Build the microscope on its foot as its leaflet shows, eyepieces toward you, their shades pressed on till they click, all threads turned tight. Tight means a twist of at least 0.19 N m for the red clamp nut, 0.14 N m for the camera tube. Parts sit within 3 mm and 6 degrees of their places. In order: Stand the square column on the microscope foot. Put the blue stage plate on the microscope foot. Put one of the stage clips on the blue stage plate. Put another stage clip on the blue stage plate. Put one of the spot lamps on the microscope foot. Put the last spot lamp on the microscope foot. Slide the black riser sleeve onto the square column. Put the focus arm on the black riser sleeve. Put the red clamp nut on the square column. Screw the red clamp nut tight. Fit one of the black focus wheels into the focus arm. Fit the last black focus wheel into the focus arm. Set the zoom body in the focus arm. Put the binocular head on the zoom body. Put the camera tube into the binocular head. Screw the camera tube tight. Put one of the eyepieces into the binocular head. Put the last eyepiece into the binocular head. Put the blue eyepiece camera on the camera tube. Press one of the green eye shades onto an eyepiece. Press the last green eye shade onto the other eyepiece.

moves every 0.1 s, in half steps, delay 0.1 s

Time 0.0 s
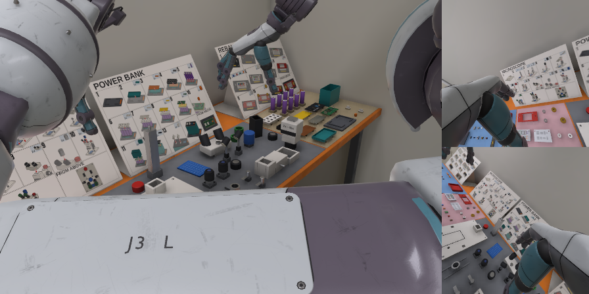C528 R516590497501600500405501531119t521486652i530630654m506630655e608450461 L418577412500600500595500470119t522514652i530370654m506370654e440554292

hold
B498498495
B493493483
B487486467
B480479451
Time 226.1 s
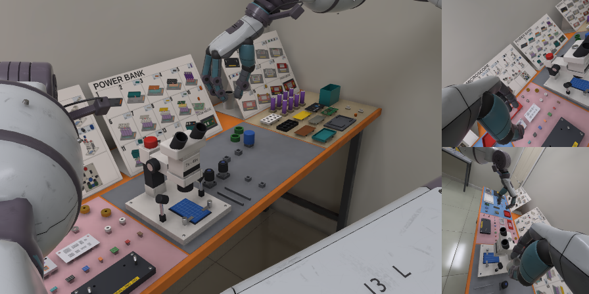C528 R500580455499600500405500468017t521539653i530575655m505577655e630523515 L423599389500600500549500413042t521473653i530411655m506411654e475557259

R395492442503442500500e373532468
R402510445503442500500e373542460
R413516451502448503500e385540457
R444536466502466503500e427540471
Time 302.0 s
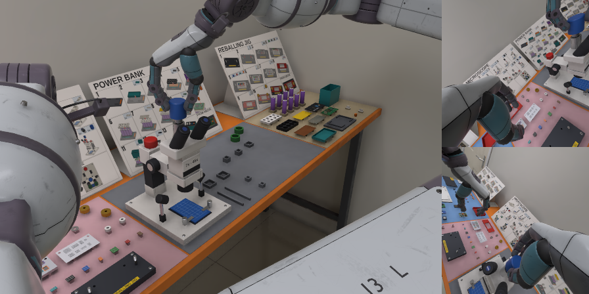C528 R473581441500600503402499520028t522534653i530581654m505583655e592536503 L423600389500600500549500413042t521473653i530411655m506411654e475556259

R500506500
R500508500
R500508500
R500508500e499494498
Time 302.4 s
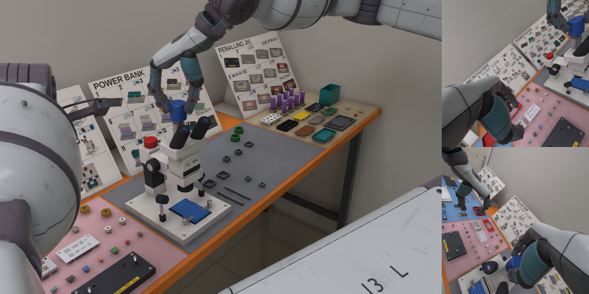C528 R473582441500600503402499520028t521534653i530581654m505583655e592537503 L423600389500600500549500413042t521473653i530411655m506411654e475556259

R500508500e499494498
R500506500
R500508500
R500506500
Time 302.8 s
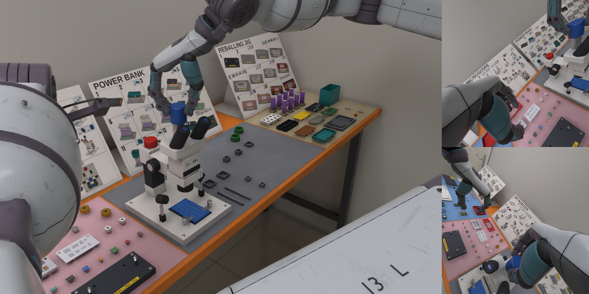C528 R473584441500600503402499520028t521534653i530581654m505583655e592537503 L423600389500600500549500413042t521473653i530411655m506411654e475556259

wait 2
R500502500t500512497i499492498m501495498
Rt500499500i500499500m500499500
Ri500501500m500501500
hold
Rt500501500i500501500m500501500
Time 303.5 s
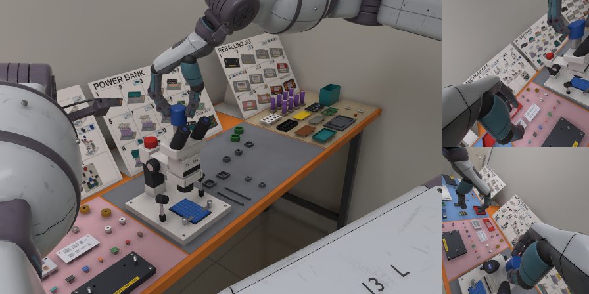C528 R473584441500600503402499520032t521531653i530583655m505585655e592537503 L423600389500600500549500413042t521473653i530411655m506411654e475556259

Rt500499500i500501500m500501500
Rt500496500i500505500m500505500
Rt500493500i500508500m500508500
Rm501506500
Rt500497500i500503500m501502500
hold
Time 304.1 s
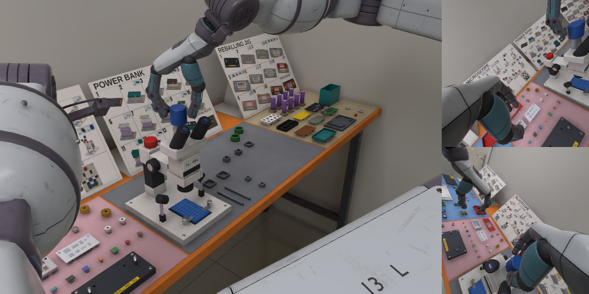C528 R473585441500600503402499520046t521525653i530591655m506592655e592537503 L423600389500600500549500413042t521473653i530411655m506411654e475556259

hold
R500490500
R500472500
R502448503
R504430512500504500500
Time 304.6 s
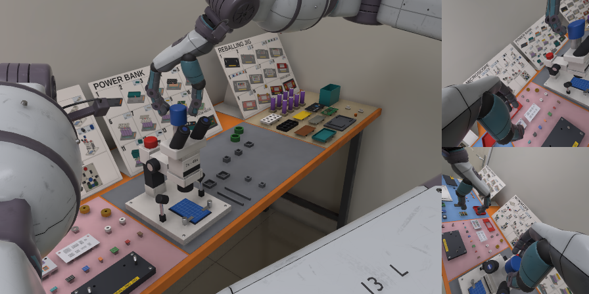C528 R473581441500600503402499520046t521525653i530591655m506591655e592535503 L423600389500600500549500413042t521473653i530411655m506411654e475556259

R515438541500510500500t500502500i500499500m500498500e523466508
R527462582500518500500e548478522
R536486612499524498500m500499500e568492533
R539498622497526500500e570506533
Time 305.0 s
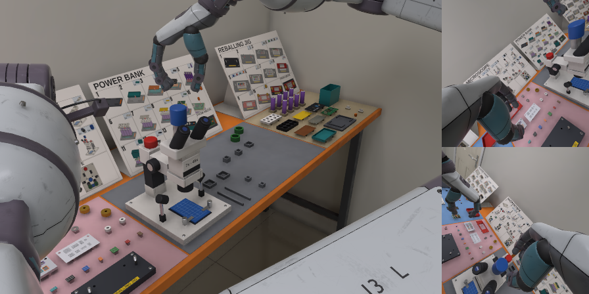C528 R477571452500600503404499529043t521526653i530590655m506590655e601530507 L423600389500600500549500413042t521473653i530411655m506411654e475557259

R539498622498526501500e571506530
R539504620500526500500e569508527
R536498619500526500500e565500522
R536498619500526500500e560500519
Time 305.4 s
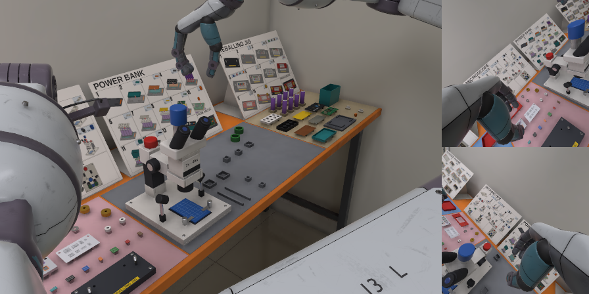C528 R485570477500600501411499546043t521527653i530590655m506590655e615531512 L423600389500600500549500413042t521473653i530411655m506411654e475556259

R539502620500526500500e556506516
R540502621500526500500e555506515
R537500621500526500500e547500511
R537498621502528499500
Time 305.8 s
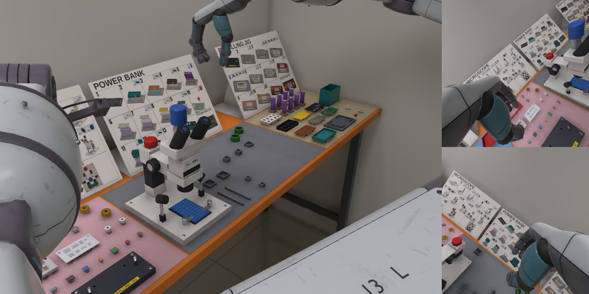C528 R494571502500600500422500562043t521527653i530590655m506590655e627532515 L423600389500600500549500413042t521473653i530411655m506411654e475557259

R538500618502528499500
R539504620499526498500e535508507
R536506619500526500500e531502505
R538516618500526500500e528508505
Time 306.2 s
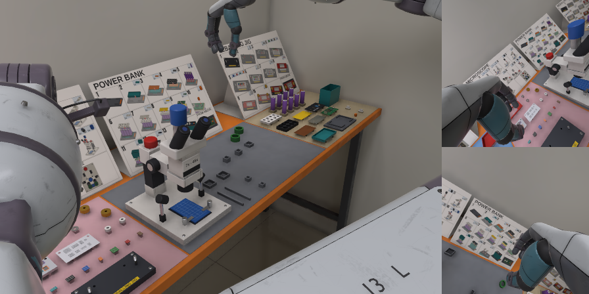C528 R502571526501600499435501576043t521527653i530590655m506590655e634534517 L423600389500600500549500413042t521473653i530411655m506411654e475557259

R530538597501522502500e525514504
R522580565500514500500
R510612535502508499500
R502626513e510552503
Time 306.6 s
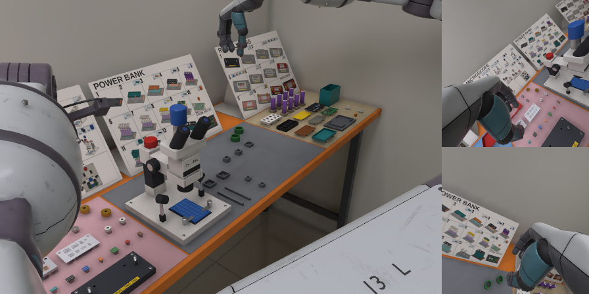C528 R508582544501600498446502584043t521527653i530590655m506590655e638540518 L423600389500600500549500413042t521473653i530411655m506411654e475556259

R500628503e504548502
R500626497e506550501
R502626499e504552499
R500624500e500552497
